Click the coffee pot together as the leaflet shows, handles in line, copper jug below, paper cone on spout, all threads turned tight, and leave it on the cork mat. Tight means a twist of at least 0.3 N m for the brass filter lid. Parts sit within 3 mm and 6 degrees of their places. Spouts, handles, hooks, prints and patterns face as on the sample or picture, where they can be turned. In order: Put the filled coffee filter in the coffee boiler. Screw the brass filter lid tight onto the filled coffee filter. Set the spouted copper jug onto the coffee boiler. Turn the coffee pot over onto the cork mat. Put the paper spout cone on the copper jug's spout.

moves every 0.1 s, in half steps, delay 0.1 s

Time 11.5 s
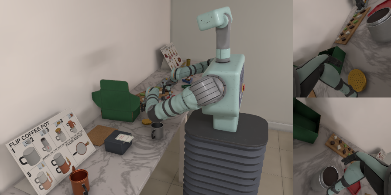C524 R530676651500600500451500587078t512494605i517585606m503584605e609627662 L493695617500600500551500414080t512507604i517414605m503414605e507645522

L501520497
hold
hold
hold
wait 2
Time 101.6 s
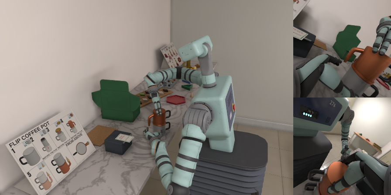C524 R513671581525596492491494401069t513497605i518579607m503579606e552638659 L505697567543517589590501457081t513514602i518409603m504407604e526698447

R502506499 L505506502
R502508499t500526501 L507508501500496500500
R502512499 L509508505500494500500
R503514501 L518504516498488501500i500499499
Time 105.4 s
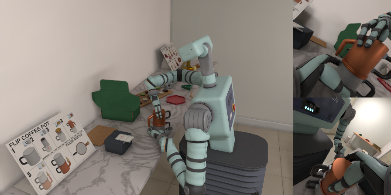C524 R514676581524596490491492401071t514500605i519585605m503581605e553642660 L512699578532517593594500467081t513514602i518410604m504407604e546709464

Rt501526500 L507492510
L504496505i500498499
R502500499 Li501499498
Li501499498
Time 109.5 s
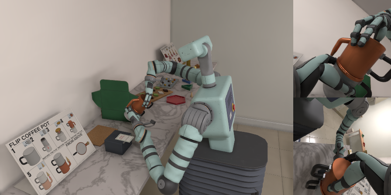C524 R490648569452587508503510401070t515500605i519585605m502581605e540625650 L474663571508512599571569486070t511500606i517417606m503418606e513699461

R479480512507494536500 L457456512507494536500
R477484512507494536500 L457458512506496537500
R475488513507496536500 L460462513505496535500
R476492515507496536500 L460464513505494535500
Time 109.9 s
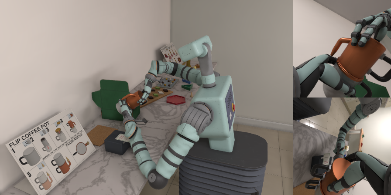C524 R483644571430571509503516401070t515500605i519585605m502581605e542629652 L463654574501509600549587492070t512500606i517417606m503418605e503695466

R475496518506494537500 L460466513505494535500t504457494i501524502
R473500519505494535500 L461470515505496535500
R471502519505496535500 L462472517505496535500
R469504518506496537500 L462474517506494537500
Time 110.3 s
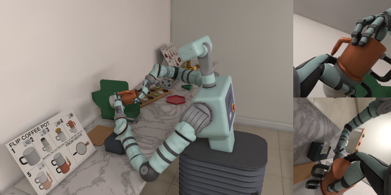C524 R475644576413548508502521402070t515500605i519585605m502581605e545639654 L454648577496504600524597497070t512500606i518417606m504418605e494689473

R467508519506496537500 L463478516504494538500
R470512520506496537500 L466482517503496536500
R473516519504498538500 L472484515502496534500
R482518513502498534500t498527500i499482503 L484488509503496531500
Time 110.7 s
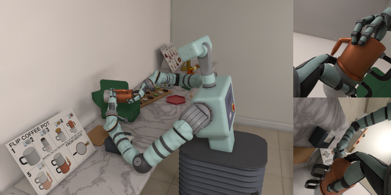C524 R467647580403522507498524403070t515500605i519585605m502581605e549653655 L445645581493500600496600500070t513500606i518417606m504418605e487684481

R492516506504498529500 L495492504501496528500
R501508502503498516500 L500494500501498517500
R504500498501500506500
hold
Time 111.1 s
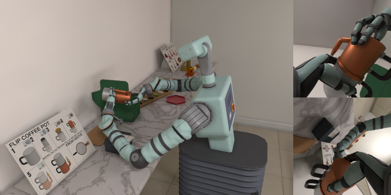C524 R466649581401508506496525403071t515500605i520586605m503581605e553660654 L444644582492497600482598501070t514500606i518417606m504418605e486682483

hold
Rt498520501i499486503m501491500
R506496499t499507501i500495501m500497500
Rt500499500i500500501m500501500
Rt500499500i500501500m500501500
Rt500499500m500501500
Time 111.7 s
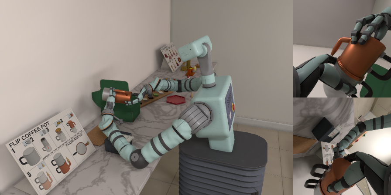C524 R466649581401508506496525403077t515497605i520590604m502583606e553660654 L444644582491497600483598501070t514500606i518417606m504418605e486682483

Rt500499500i499500500m500502500
R506498499t499495499i499502499m500507500
R521498497t498487495i498510494m501512497
R542498496t497493497i498508496m501500499 L504494500501500502500
R566502497501500502500t498501500i498498501m501488500 L503490501501504513500
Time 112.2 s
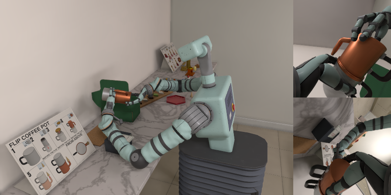C524 R468649581401508506496525403081t515491604i519591603m503590605e554661654 L444644582491497600483598501070t512500606i519417606m504418605e486682483

R581508501t499500500i499495502m500489501 L503484501502508525500
R574518533497500508500t500499500m500491501 L504460500504508533500
R562528566495498513500m500490500 L508432499505506535500
R555532583497496512500m500488500 L513416501505502535500
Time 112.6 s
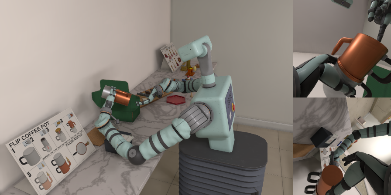C524 R484653585400504506495523403081t513488602i517588605m503579605e574665662 L444639582497494600463593505070t511500605i519418606m504418605e480674486

R553534588498496510500m500488500 L517410503505496535500t505457495i498522502m499516500
R555534585502494504500t500505502i500497501m500501500 L518412505505488535500
R558532581506490495500t500517504i500489502m500499499 L518418505504482533500
R559530579511488486500t500504502i500496501m500495500 L518428505502478530500
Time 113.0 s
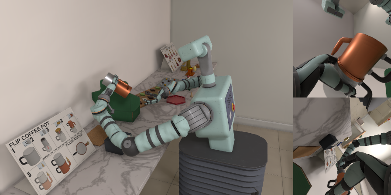C524 R497660604400500501499523403076t513489603i517586605m503569605e601646670 L447621583494490599438578504070t513500605i518417606m504418606e475664487

R559528579513488481500t500505500i500494499m500495500 L518436505501476526500e491480500
R561522578516488477500t500506499i500497498m500496500 L518442507500472524500e493482499
R566522574518488472500t500511500m500498500 L517446510499470522500e492478493
R564524565519486470500t500511500i500494499 L519448509498470521500e491470489
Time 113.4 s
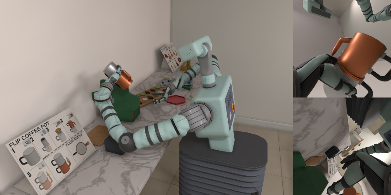C524 R509667621401515492513532406057t513500605i517575606m503564605e612615666 L450608586477487596424564490070t514500606i518417606m504419606e473659485

R558524562521486469500t500511500i500489500 L520454511497468519500e489464485
R555522559521488469500t500511500i500489500 L519456513495468518500
R553520555521490469500t500507500i500496500m500497500 L516458512494466516500
R550518552521490469500t500499500i500499500m500499500 L516460511493466514500
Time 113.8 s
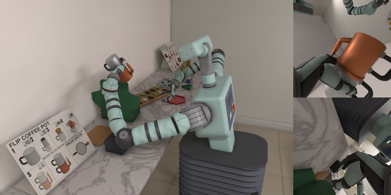C524 R523673634409538486530541414039t513513605i517565606m503563605e620609662 L453598589456485589420551469070t515500606i518417606m504419606e470648481

R549516550521490469500t500502500i500498500m500501500 L518462512493466514500
R546514549521490469500t500510498i500492499m500498499 L516468511493466514500
R545514548521490469500t500501500i500498500m500501500 L513476510492466512500
R542512545522490471500t500499500 L508482507491466510500
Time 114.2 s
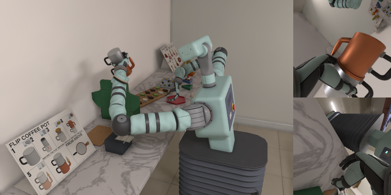C524 R534678646421560487547544423030t513518604i517560605m503561605e621607661 L456591592436483575426541446070t515500606i518417606m504419606e470624475

R539510544522490471500t500497500 L503488507489464509500t500456494
R539510544524492470500t500499500 L501496506488464508500
R537510545524494470500 L498502505488464508500
R537510545521494469500 L495508504488462508500
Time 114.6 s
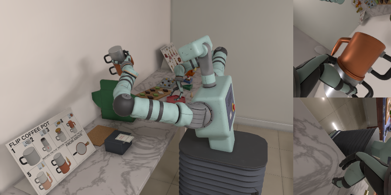C524 R544682656438578493562544435034t513516604i517562605m503563605e620607661 L456590594420483557441531426070t515500606i518417606m504419606e474605478

R537508543521494469500 L493514503488462508500t499457494
R535506544522494471500 L491522504487464506500
R536508545524494470500 L488528503488464503500
R536508545524496470500 L486536502488464503500e500496550
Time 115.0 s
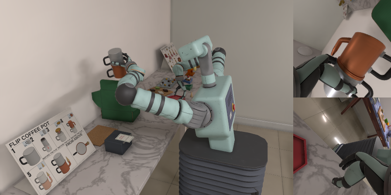C524 R553685667458591504574537444035t513515604i517562605m503563605e618609663 L453595594408482534462521410070t515500606i518417606m504418606e475600486

R536506547523496468500 L483546501488462503500e498506554
R535504550521496469500 L478554501488462503500e495518557
R536504552522498471500 L473566499487464501500t498457494e492532556
R537504554524498470500 L468580497488464499500e491542554
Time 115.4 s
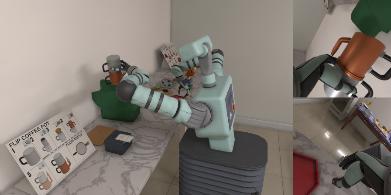C524 R562687679480596518583527451035t513515604i517562605m503563605e615612665 L448606594402482509489512401070t514500606i518417606m504418606e474603497

R538502555523498468500 L463592495488464499500e490558557
R538498560523500468500 L460596494489468500500e492564550
R540498565521500469500 L459600492491474500500e494568544
R540498570521500469500 L461598491493478499500e496566535
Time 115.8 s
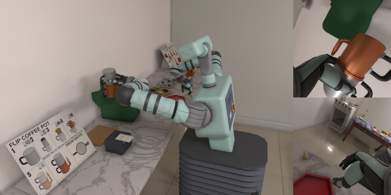C524 R571688692503594533588513455035t513515604i517562605m503563605e612617667 L440627593403482486514503401070t513500606i518417606m504418606e472616507

R540500570522500471500 L461598491495480498500e499564531
R535506563518500477500 L462598488495486498500e500562524
R528516553512500484500 L464598488497492499500e502558514
R521526537 L464594488e504554514
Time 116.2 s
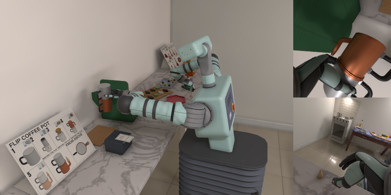C524 R580689708521587544589501455035t513515604i517562605m503563605e608622669 L431650591405482474526499404070t513500606i518417606m504418606e472630512

R512528523 L466588487e506550513
R504518509 L475580489499500498500e508548512
R503504501 L483568492e508542514
L490554493e508536514
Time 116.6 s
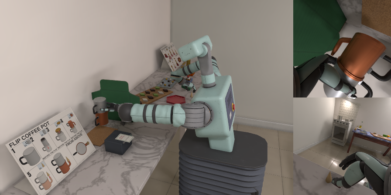C524 R583694713523586546589500455035t513515604i517562605m503563605e607624669 L424670589405482473528499404070t513500606i518417606m504418606e473640514

L498540496e508528512
L503518497
hold
hold
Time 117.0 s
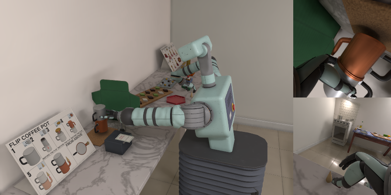C524 R583694713523586546589500455035t513515604i517562605m503563605e607624669 L423678589405482473527499404070t513500606i518417606m504418606e474644515

hold
hold
hold
L500494496
R502496495
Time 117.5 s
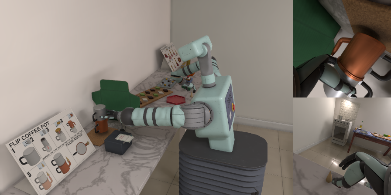C524 R582694713523586546589500455035t513515604i517562605m503563605e607624669 L423678589405482473527499404070t513500606i518417606m504418606e474644515

L502494495
hold
hold
R502508505
